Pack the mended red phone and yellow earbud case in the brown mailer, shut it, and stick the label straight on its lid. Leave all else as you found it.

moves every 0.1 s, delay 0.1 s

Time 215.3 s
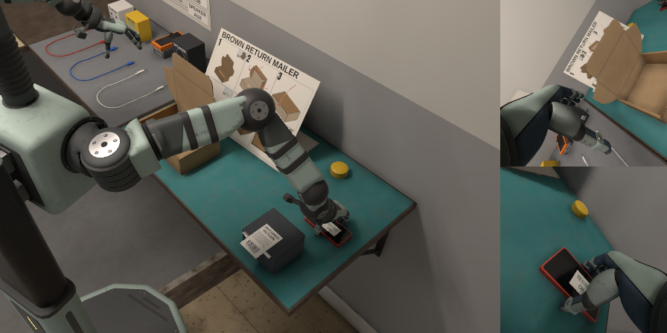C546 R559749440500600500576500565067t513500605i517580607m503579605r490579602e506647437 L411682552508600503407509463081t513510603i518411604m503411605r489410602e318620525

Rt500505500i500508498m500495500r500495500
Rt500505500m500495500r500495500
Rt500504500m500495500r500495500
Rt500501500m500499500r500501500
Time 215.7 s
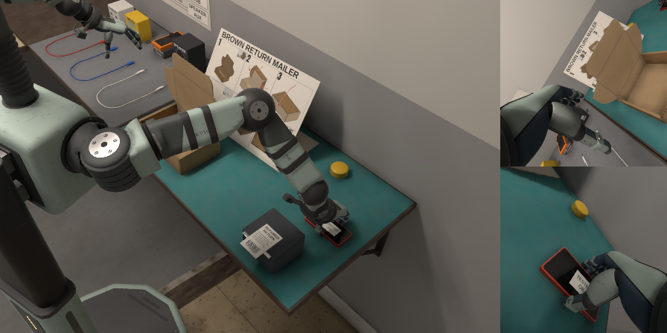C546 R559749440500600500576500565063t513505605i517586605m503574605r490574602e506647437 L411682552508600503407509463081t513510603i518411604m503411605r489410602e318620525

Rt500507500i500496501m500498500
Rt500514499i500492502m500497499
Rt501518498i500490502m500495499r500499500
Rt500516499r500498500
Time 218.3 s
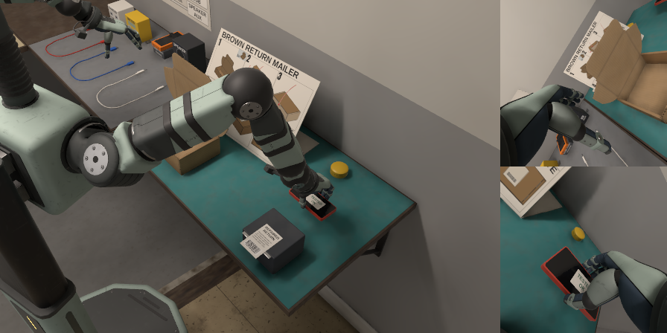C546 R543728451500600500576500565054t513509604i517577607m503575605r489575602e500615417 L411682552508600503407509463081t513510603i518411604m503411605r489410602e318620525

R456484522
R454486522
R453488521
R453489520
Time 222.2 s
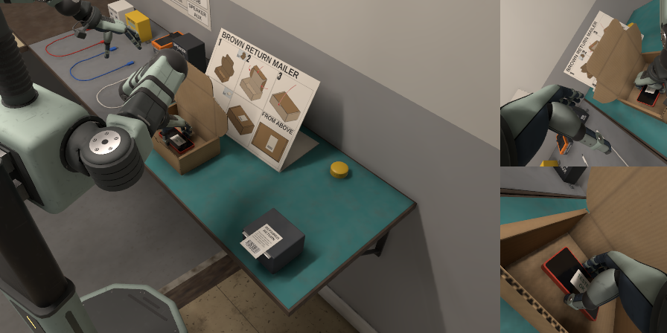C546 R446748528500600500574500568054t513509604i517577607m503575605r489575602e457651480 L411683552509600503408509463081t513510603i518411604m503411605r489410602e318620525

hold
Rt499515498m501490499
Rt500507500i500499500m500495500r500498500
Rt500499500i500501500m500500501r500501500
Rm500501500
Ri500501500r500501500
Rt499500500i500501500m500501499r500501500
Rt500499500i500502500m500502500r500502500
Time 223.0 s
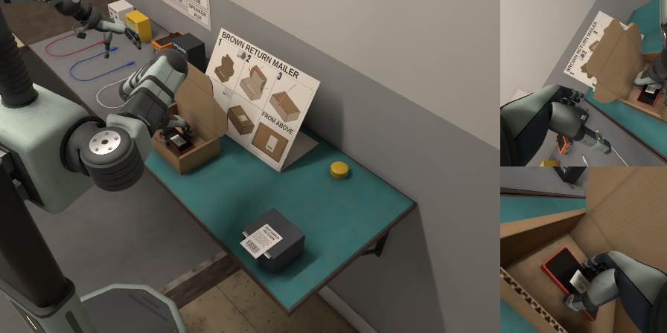C546 R446748528500600500574500568059t513506605i518579607m503577605r489577602e457651480 L411683552509600503408509463081t513510603i518411604m503411605r489410602e318620525

Rt500493500i500506500m500506500r500506500
Rt500488500i500508499m500507500r500507500
Rt500490500i500508498m500505500
hold
hold
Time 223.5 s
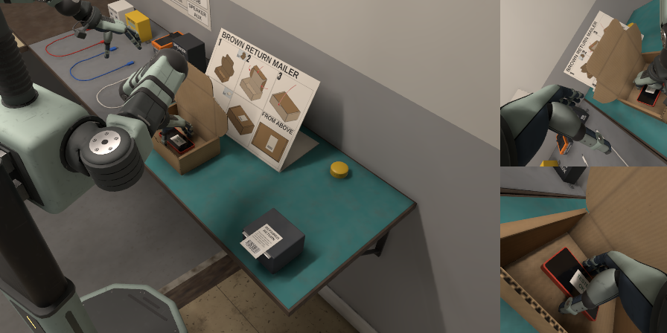C546 R446748528500600500574500568077t513495605i518587605m503584605r489584602e457651480 L411683552508600503407509463081t513510603i518411604m503411605r489410602e318620525

Ri500501500
hold
Ri500499500
hold
Ri500498500
R500496498i500498500
R500492498
R500482498
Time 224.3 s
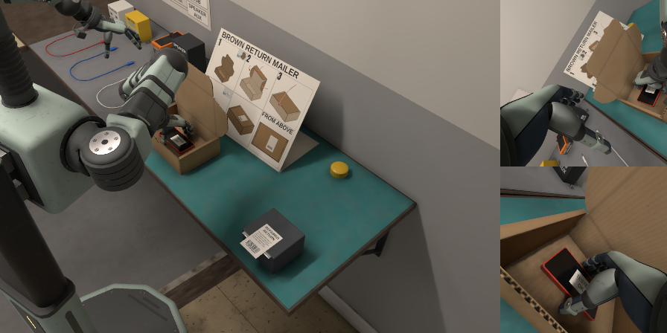C546 R446746528500600500574500568076t513495605i517583605m503584605r489584602e458649480 L411683552508600503407509463081t513510603i518411604m503411605r489410602e318620525

R499470497
R498459495
R498452493
R501455484500501500500
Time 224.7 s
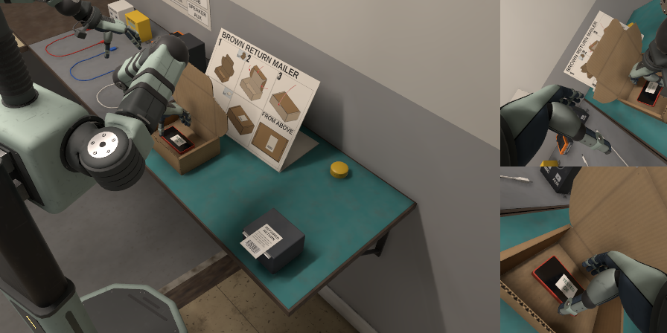C546 R445730527500600500574500568076t513495605i517583605m503584605r489584602e459636477 L411683552509600503407509463081t513510603i518411604m503411605r489410602e318620525

R506464472500502500500e503461485
R515474463500503500500e502459482
R522482457499503499500e511469480
R528489456499502500500
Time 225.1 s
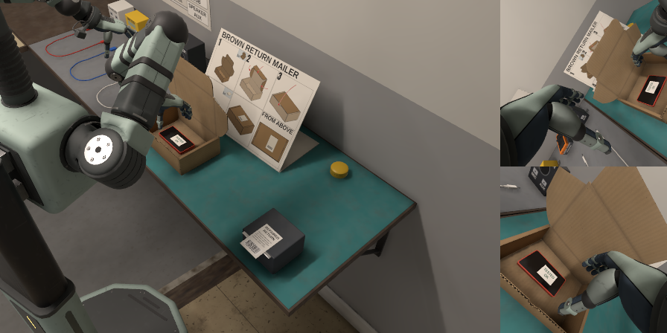C546 R450717512500600500576500565076t513495605i517583605m503584605r489584602e463620469 L411683552509600503407509463081t513510603i518411604m503411605r489410602e318620525

R534495458
R537497459
R536498459
R537498462
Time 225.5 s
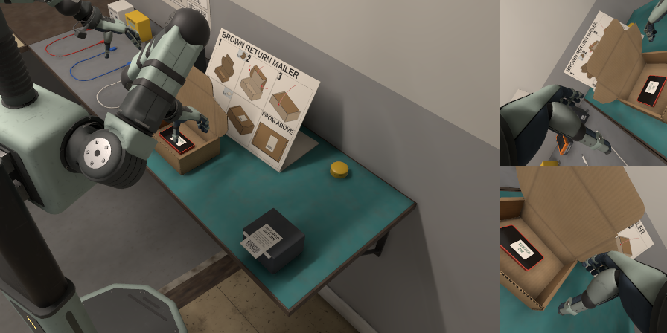C546 R466716493500600500576500564076t513495605i517583605m503584605r489584602e477615457 L411683552508600503407509463081t513510603i518411604m503411605r489410602e318621525

R539498465e542502461
R543499470e547508451
R547501476e547514441
R550501480
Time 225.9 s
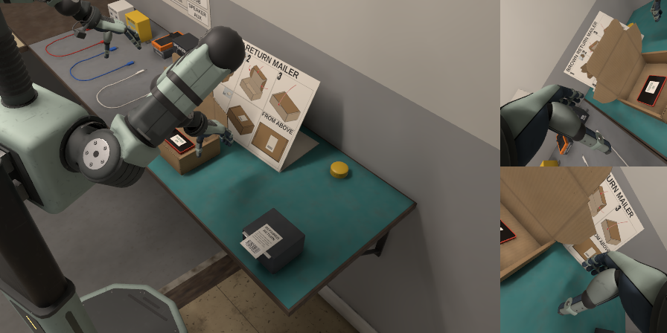C546 R485715480500600500576500564076t513495605i517583605m503584605r489584602e496618435 L411683552509600503407509463081t513510603i518411604m503411605r489410602e318620525

R551501481
R550501481
R549500481
R549500482
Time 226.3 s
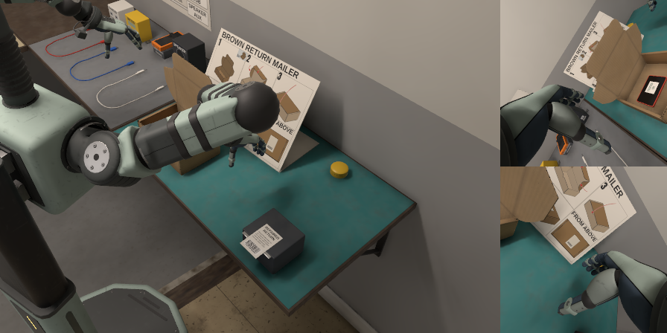C546 R508716472500600499577500564076t513495605i517583605m503584605r489584602e507629404 L411682552508600503407509463081t513510603i518411604m503411605r489410602e318620525

R549500482501499500500
R549501486
R548502492e500520482
R547504505e503505506
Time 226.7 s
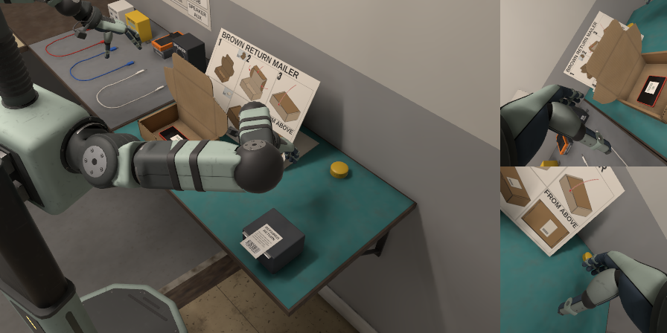C546 R530717466499600500577500564076t513495605i517583605m503584605r489584602e507641387 L411682552508600503407509463081t513510603i518411604m503411605r489410602e318620525

R545506518
R543507526
R542508529
R543508529
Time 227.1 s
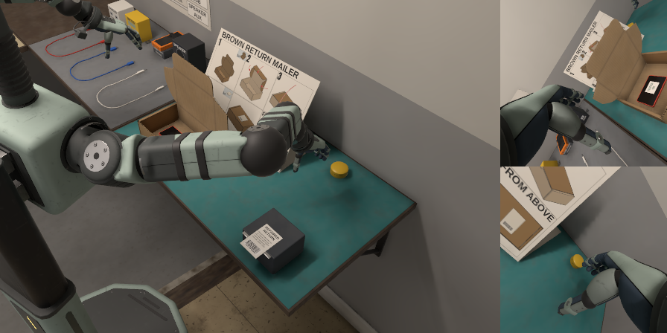C546 R551720475500600499576501564076t513495605i517583605m503584605r489584602e509637402 L412683552508600503407509463081t513510603i518411604m503411605r489410602e318620525

R543507529501499499500
R539510528
R535514526500499500500
R523523519
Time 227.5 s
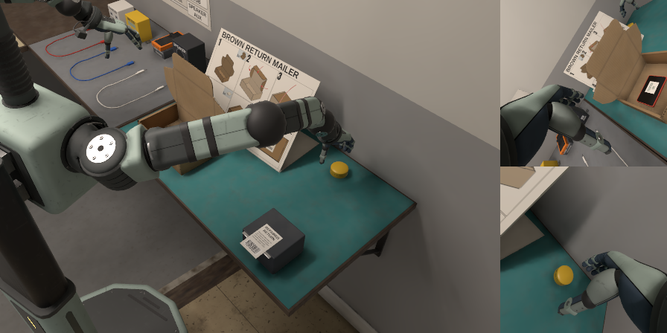C546 R569725487500600499576501566076t513495605i517583605m503584605r489584602e510643423 L412682552508600503407509463081t513510603i518411604m503411605r489410602e318620525

R510533510
R502532503
R499523500
R498513499
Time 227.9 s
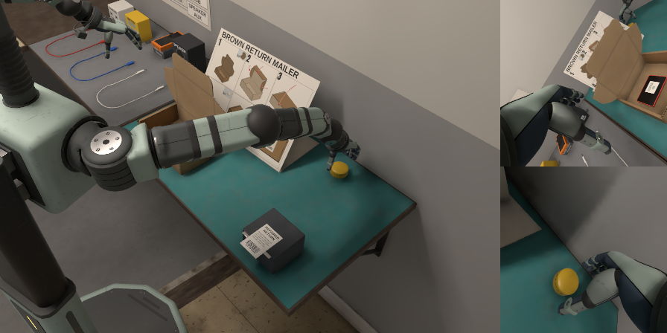C546 R573738490500600499575501566076t513495605i517583605m503584605r489584602e509654431 L411683552508600503407509463081t513510603i518411604m503411605r489410602e318620525

hold
R498500499
hold
hold
hold
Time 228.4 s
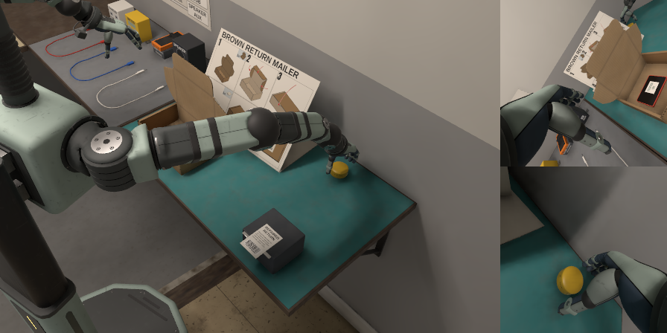C546 R572740490500600500575500566076t513495605i517583605m503584605r489584602e509655431 L411682552508600503407509463081t513510603i518411604m503411605r489410602e318620525

hold
R498498500
hold
R498499499
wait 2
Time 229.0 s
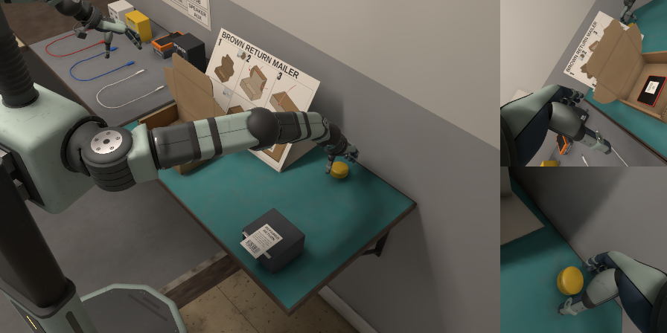C546 R572740490500600500575500566076t513495605i517583605m503584605r489584602e509655431 L411683552508600503407509463081t513510603i518411604m503411605r489410602e318620525

R502502502
R504506504
R503511503
R501514502501500499500
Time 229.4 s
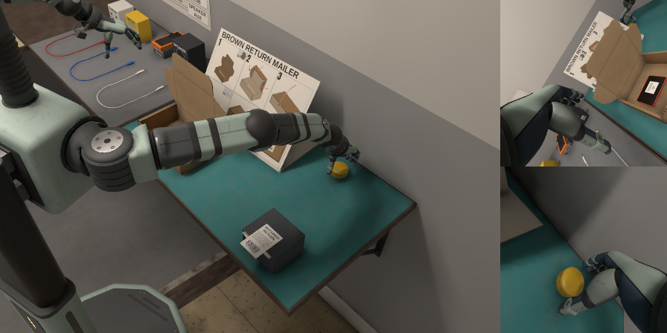C546 R574743491500600500575500566076t513495605i517583605m503584605r489584602e507660434 L411683552508600503407509463081t513510603i518411604m503411605r489410602e318620525

R500513500
R499510499
R498505499500500500500
hold
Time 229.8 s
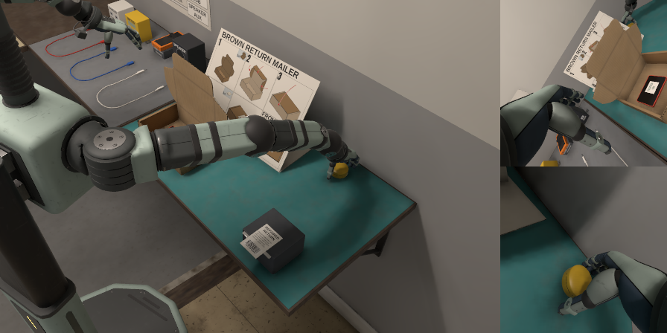C546 R574748491500600500575500566076t513495605i517583605m503584605r489584602e506665436 L411682552508600503407509463081t513510603i518411604m503411605r489410602e318620525

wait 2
Rt500503500i500497500m501497500r500496500
Rt500505500i500495500m501495500r500495500
Rr500495500
Rt500504500i500496500m500495500r500495500
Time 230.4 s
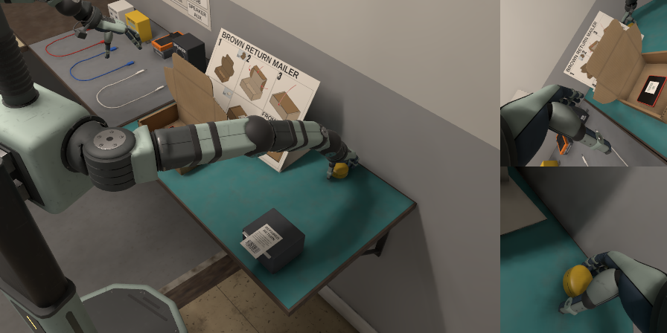C546 R574748492500600500575500566068t513499605i517579605m504580605r489580602e506665436 L411682552508600503407509463081t513510603i518411604m503411605r489410602e318620525

Rt500504500i500495500m500495500r500495500
Rt500504500m500495500r500495500
Rt500504500i500495500m500495500r500495500
Rt500504500i500495500m500495500r500495500
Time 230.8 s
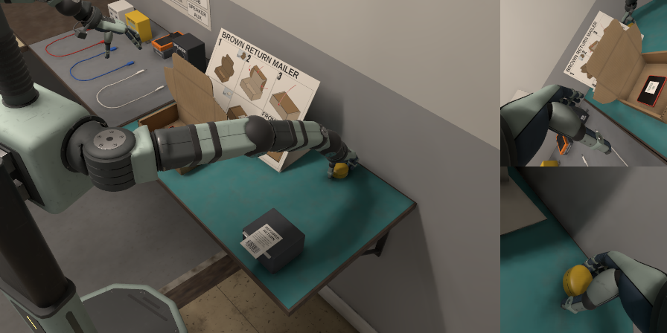C546 R574748491500600500575500566059t513503605i517574605m504575605r489574602e506665436 L411683552508600503407509463081t513510603i518411604m503411605r489410602e318620525

Rt500504500m500495500r500495500
Rt500504500i500495500m500495500r500495500
Rt500504500i500495500m500495500r500495500
Rt500499500i500495500m500499500r500495500
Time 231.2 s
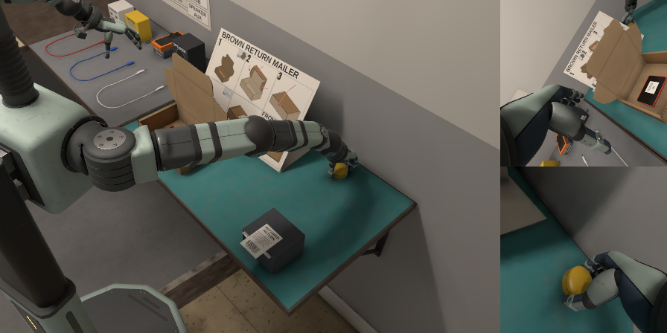C546 R574748492500600500575500566050t513507605i517570605m504569606r489568602e506665436 L411683552508600503407509463081t513510603i518411604m503411605r489410602e318620525

Rt500504500i500499500
Rt500510499i500497499m500498499
Rt501517499i500494499m500496499
hold
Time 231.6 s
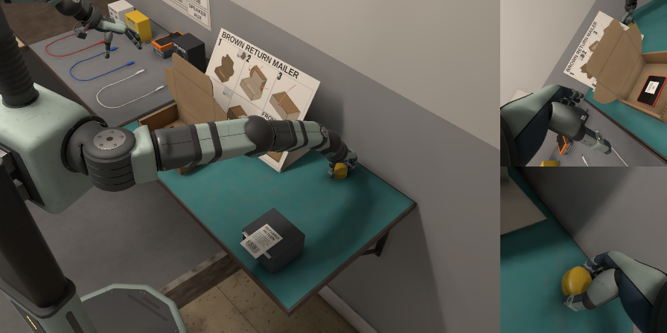C546 R574748491500600500575500566049t513508604i517569605m504569605r489564602e506665436 L411682552508600503407509463081t513510603i518411604m503411605r489410602e318620525

Rt501515498i500491499m500493499r500498500
Ri500490499
hold
hold
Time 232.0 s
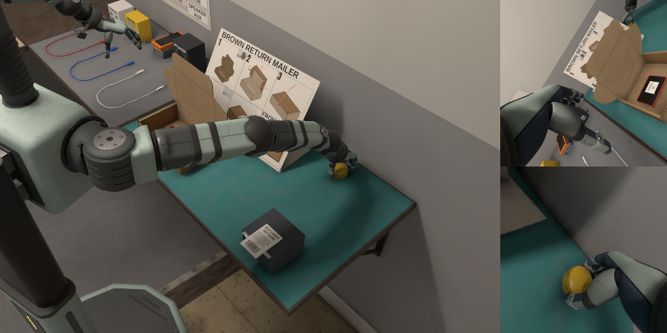C546 R574748491500600500575500566047t513509604i518569605m503569605r489563602e506665436 L411683552508600503407509463081t513510603i518411604m503411605r489410602e318620525

R499495499
R499490499
R498480498
R497471497
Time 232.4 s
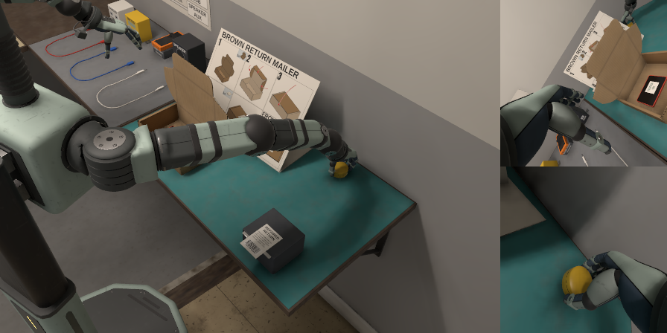C546 R574745492500600500575500566047t513509604i518568605m503569605r489562602e507660434 L412683552508600503407509463081t513510603i518411604m503411605r489410602e318620525

R493464494
R487462490e506466477
R479463485e505466468
R473467481e503470464
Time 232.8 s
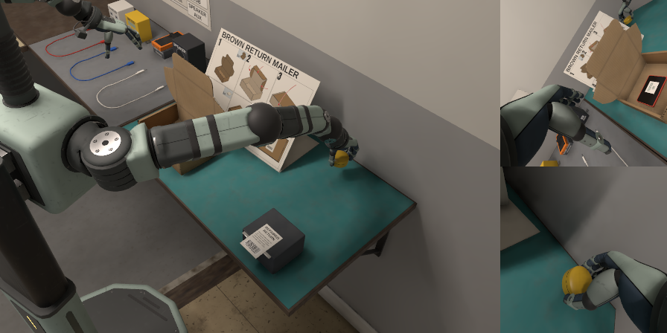C546 R570730489501600500575499566047t513509604i518568605m503568605r489562602e510645423 L411683552508600503407509463081t513510603i518411604m503411605r489410602e318620525

R469473479e501477463
R467479480
R474486484
R483491490
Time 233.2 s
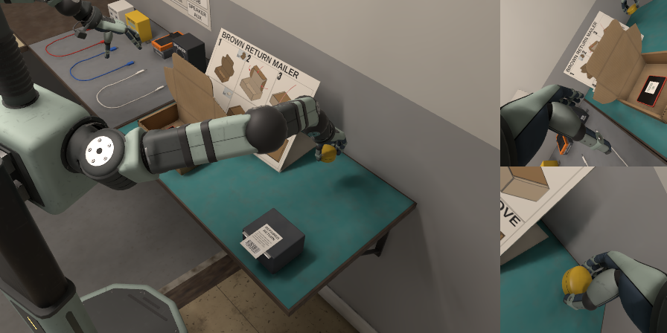C546 R557719480501600501575499566047t513508604i518568605m503568605r489562602e510637407 L411682552508600503407509463081t513510603i518411604m503411605r489410602e318620525

R491496495
hold
hold
hold
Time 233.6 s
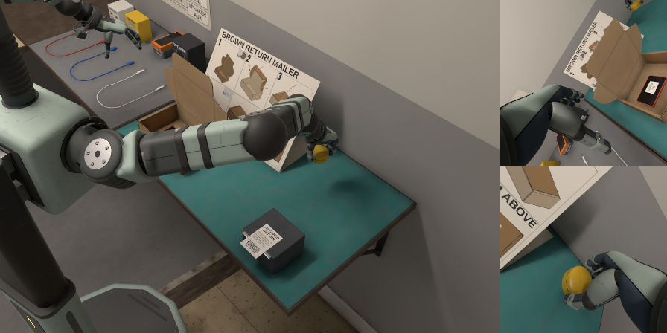C546 R554718478500600500575500566047t513509604i518568605m503568605r489562602e509636405 L412683552508600503407509463081t513510603i518411604m503411605r489410602e318620525

B500501499
B496507492
B490519479
B485533465
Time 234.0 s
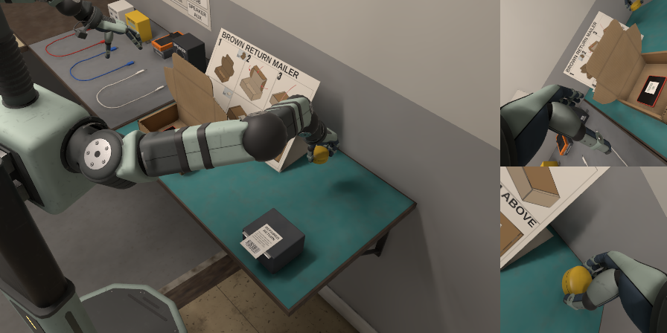C546 R554719475500600500577500564047t513509604i518568605m503568605r489562602e505636402 L412683552508600503407508465081t513510603i518411604m503411605r489410602e317621527

B480543455
B477549449
B477551447
B478548448
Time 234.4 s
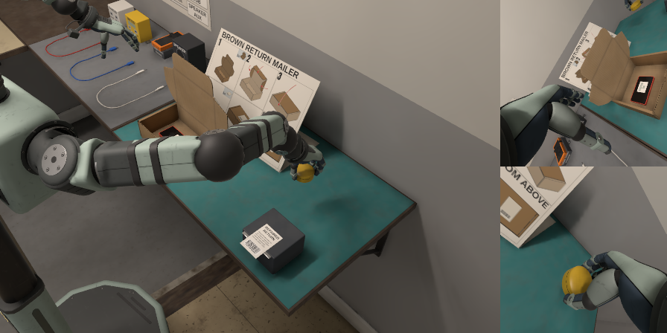C546 R536717455501600500585499553047t513509604i518568605m503568605r489562602e477636388 L407682550509600502403509478081t513510603i518411604m503411605r489410602e310621541

B481541455
B486531466
B492518480
hold
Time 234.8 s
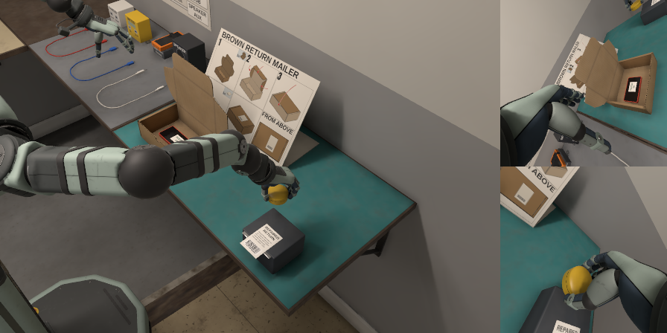C546 R521717439501600500591500542047t513508604i518568605m503568605r489562602e458636381 L405683550509600500401509491081t513510603i518411604m503411605r489410602e309620550

R502501497
hold
hold
hold
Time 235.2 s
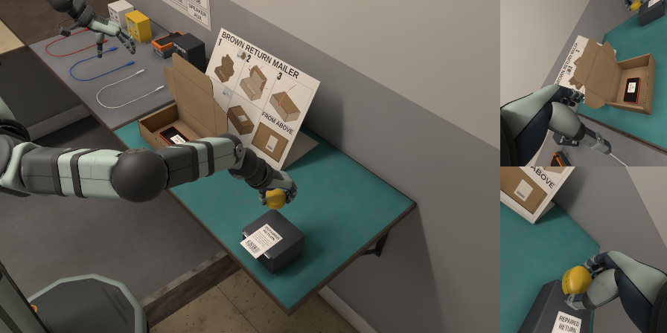C546 R522718438500600500591500541047t513509604i518568605m503568605r489562602e458636380 L407683549509600501401509491081t513510603i518411604m503411605r489410602e309620550

hold
hold
hold
hold
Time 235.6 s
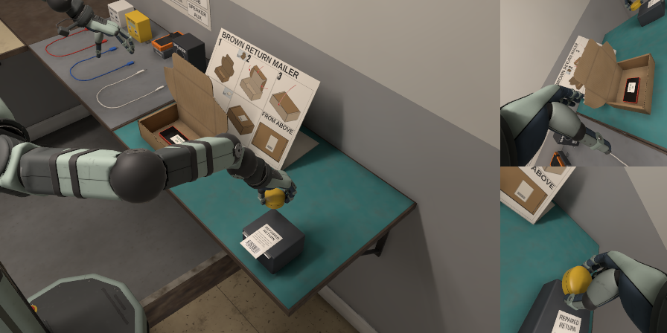C546 R521717438500600500591500541047t513509604i518568605m503568605r489562602e458636381 L405682550509600501401509491081t513510603i518411604m503411605r489410602e309620550

hold
R492499505500499500500
R483498512500498500500
R472498521500497500500
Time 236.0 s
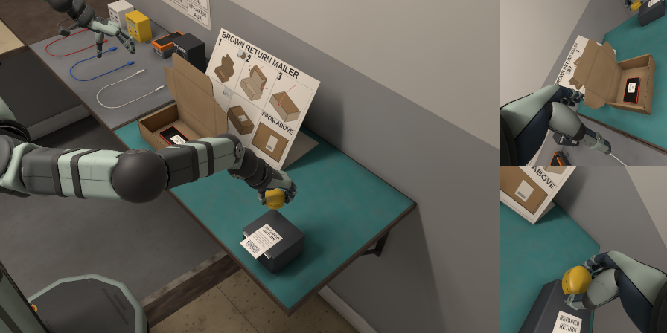C546 R520718440500600500591500542047t513509604i518568605m503568605r489562602e458636381 L406682549509600501401509491081t513510603i518411604m503411605r489410602e309620550

R464499527500495500500
R461499530500494500500
R460499532500495500500t500515499i499491499m501494499
R460500532500495500500
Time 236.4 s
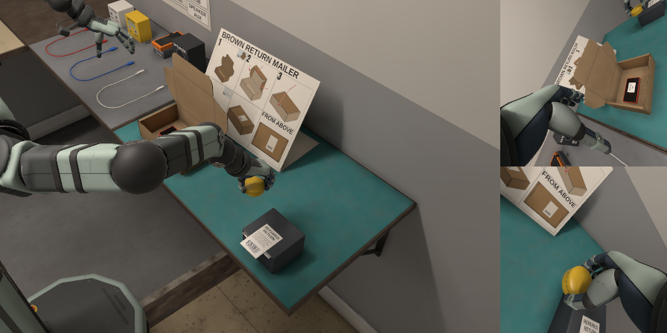C546 R505718452500600500587500549047t513509604i518568605m503568605r489562602e458632386 L406682549509600501401509491081t513510603i518411604m503411605r489410602e309620550

R461500532500495500500e503494524
R463499534500494500500e503495530
R464499536500494501500e502494536
R465499537500494501500e500494539
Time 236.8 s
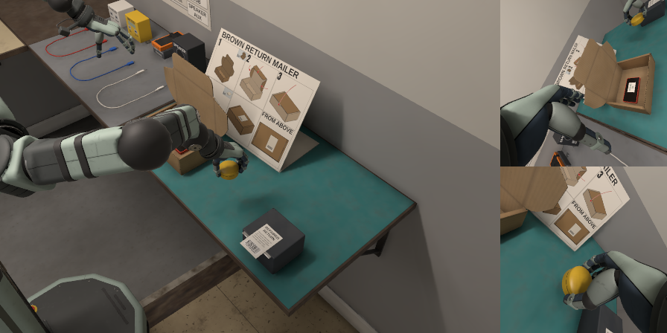C546 R488718468500600500583500556047t513508605i517568605m504569605r489562602e459629399 L406682549509600501401509491081t513510603i518411604m503411605r489410602e309620550

R465500537500494500500e498496541
R466499537500495500500
R467499537500496500500
R469499539500497500500
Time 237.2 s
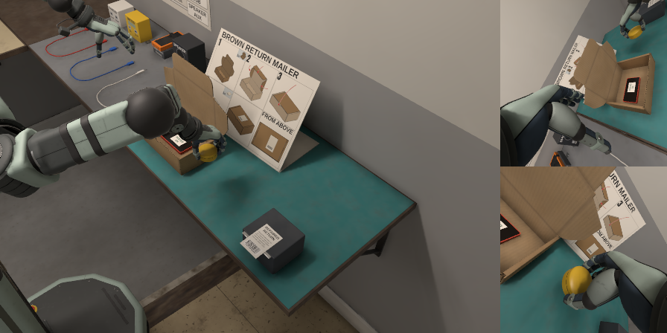C546 R473718485500600500578500563047t513508605i517568605m504569605r489562602e457627417 L406683550509600501401509491081t513510603i518411604m503411605r489410602e309620550

R472500541
R476503540
R480509535e488513538
R490521525
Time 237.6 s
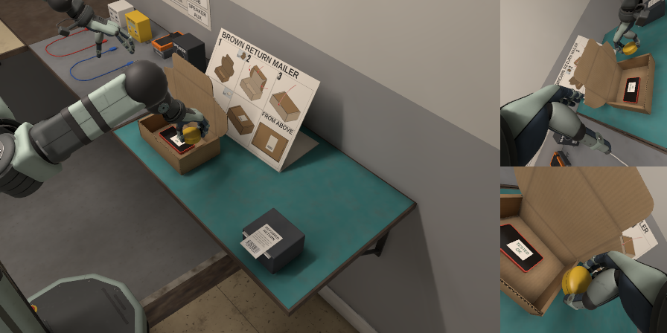C546 R462719504500600500577501564047t513508605i517568605m504569605r489562602e452629437 L406683550509600501401509491081t513510603i518411604m503411605r489410602e309620550

R499532514
R502536505
R502535501
R501531499
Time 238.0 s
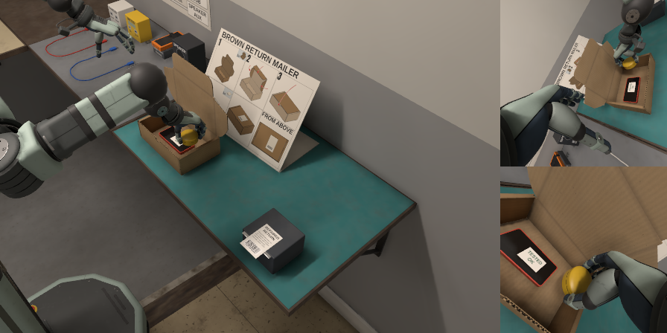C546 R461734510500600500577501564047t513508605i517568605m504569605r489562602e451640444 L406683550509600501401509491081t513510603i518411604m503411605r489410602e309620550

R499528499
R499522498
R500514498
R500507498
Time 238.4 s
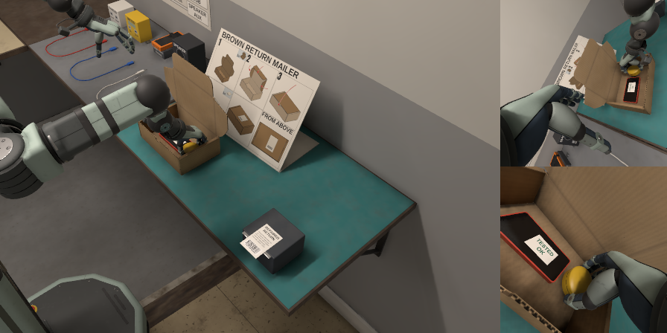C546 R461745510500600500577500564047t513508605i517568605m504569605r489562602e451647447 L406683550509600501401509491081t513510603i518411604m503411605r489410602e309620550

R500504499
hold
hold
hold
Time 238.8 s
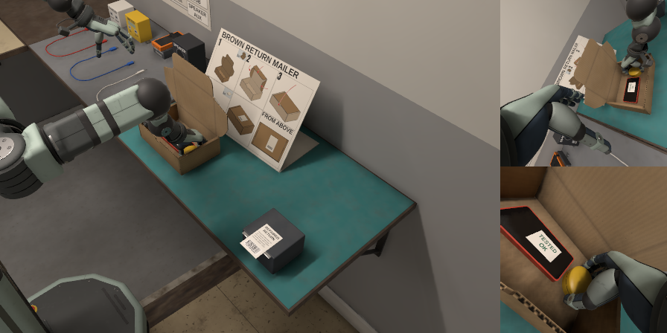C546 R461747510500600500577500564047t513508605i517568605m504569605r489562602e451648447 L406683550509600500401509491081t513510603i518411604m503411605r489410602e309620550

hold
R500499498
hold
R501499498
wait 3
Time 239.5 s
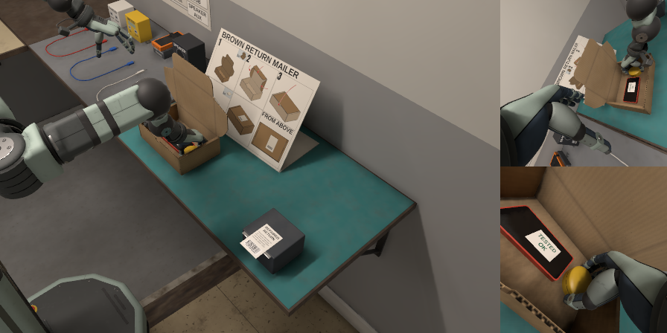C546 R461747510500600500577500564047t513508605i517568605m504569605r489562602e451648447 L406683550509600500401509491081t513510603i518411604m503411605r489410602e309620550

R498499500
R497499502
hold
hold
hold
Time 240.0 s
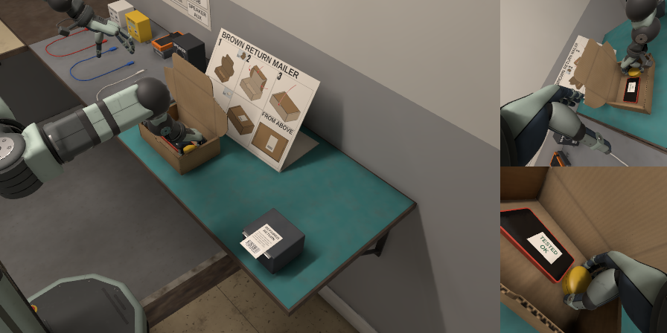C546 R461747511500600500577500564047t513508605i517568605m504569605r489562602e450648447 L406683550509600500401509491081t513510603i518411604m503411605r489410602e309620550

Rt501512499i500493500m500495499 L501499498500499500500
Rt500504500i500498500m500498500 L502500498500497500500
Rt500499500i500501500m500501500 L505501498500495501500
Rr500501500 L507502497499494502500
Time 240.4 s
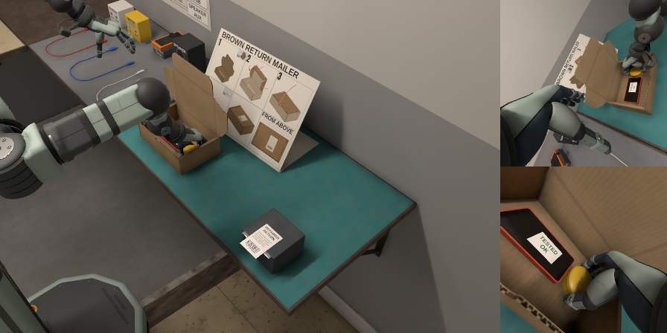C546 R460747511500600500577500564049t513507605i518569605m504569605r489562602e450648447 L407683550508600501401508487081t513510603i518411604m503411605r489410602e311619550

Rt500499500i500501500m500501500r500502500 L510502497499492502500
R499498499i500501500m500501500 L511503497499491502500
R499496499t500497500i500503500m500503500r500504500 L511503497499490502500
R499492498t500494500i500507500m500506500r500509500 L511503497499490503500
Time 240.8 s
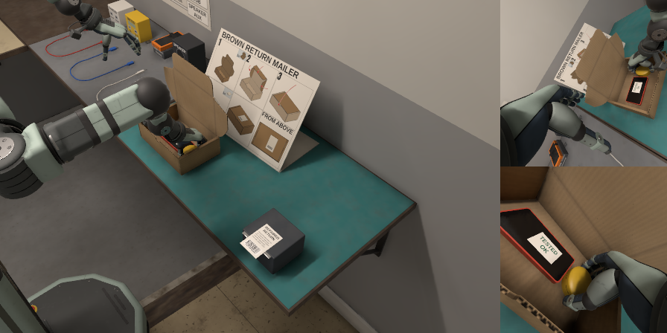C546 R460746511500600500577500564052t513506605i518571605m504571605r489564602e450647447 L411685549505600500404504473081t513510603i518411604m503411605r489410602e319616549

R499481497t500492500i500509500m500509500r500514500 L511503496499490503500
R498469497t500490500i500511500m500511500r500515500e502481492 L511503497500490502500
R497458496t500490499i500511500m499512500r500515500e501473489 L511503497500490502500
R496451495501500499500t500491499m499511500r500511500e499468487 L510503497499490502500
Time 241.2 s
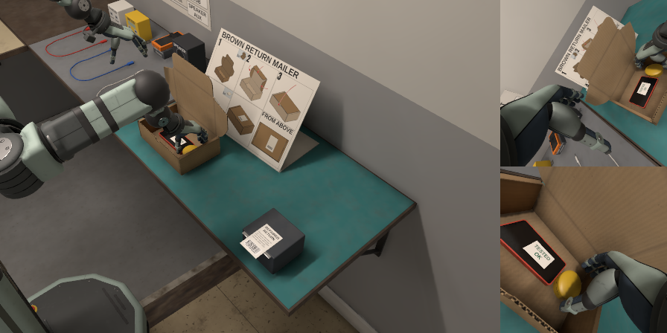C546 R460734510500600500577500564075t513495605i518583605m504583606r489581602e451638444 L416687548500600499409500458081t513510603i518411604m503411605r489410602e329612546

R494448492502500498500i500505499e498467485 L510503497499490502500
R493449489503500496500i500503499r500505500e497467483 L510503497499490503500
R492449487504500495500e494467482 L511503497499490502500
R492450487504500494500e492469482 L512503498499490502500
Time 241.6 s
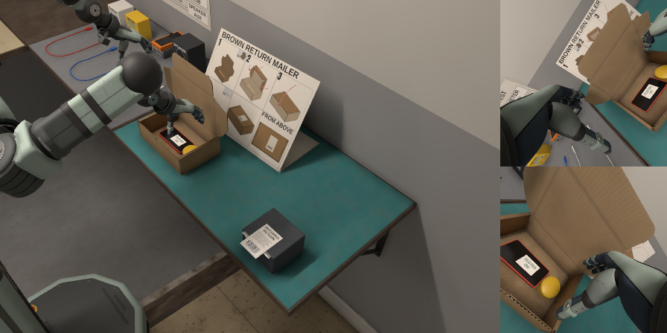C546 R457711506505600505576493564081t513490603i518589604m503590606r489590602e449623436 L421688548497600497417496445081t513510603i518411604m503411605r489410602e339610542

R494450490505500494500 L513502502499492503500
R497450495506500493500 L514502506499494503500
R502450501507500492500 L516502511498496502500
R505452507507500491500 L518500515498497502500
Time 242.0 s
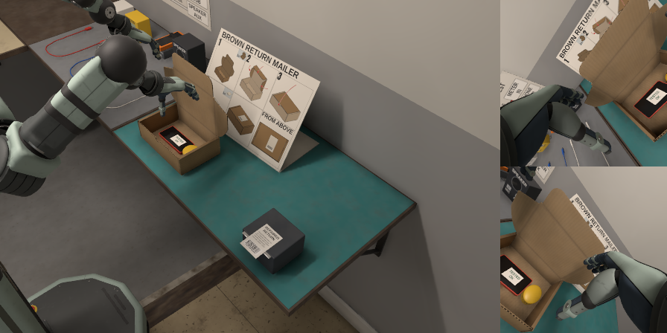C546 R457688504516598514575478563081t513490603i518589604m503590606r489590602e444610428 L428689550493600494423491437081t513510603i518411604m503411605r489410602e349611539

R508460514507500492500 L518501517499499503500
R513470520506500493500 L517503516499500502500
R519488528503500496500e502509514 L514507512499500501500
R524504536 L509512509499500501500
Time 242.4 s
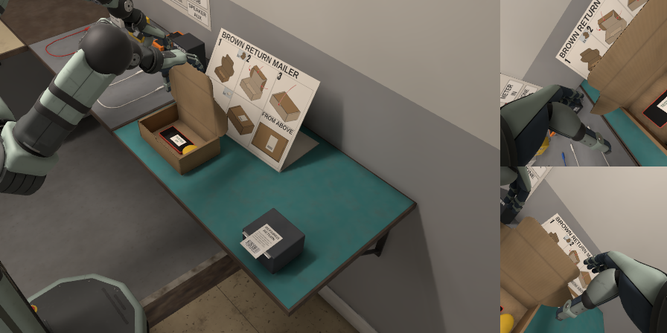C546 R463675514526594522572466560081t513490603i518589604m503590606r489590602e442608429 L436691557490599492424487436081t513510603i518411604m503411605r489410602e357615537

R526513538 L504517505
R524517536 L500521501
R517524526 L497521498
R511531515 L497520497
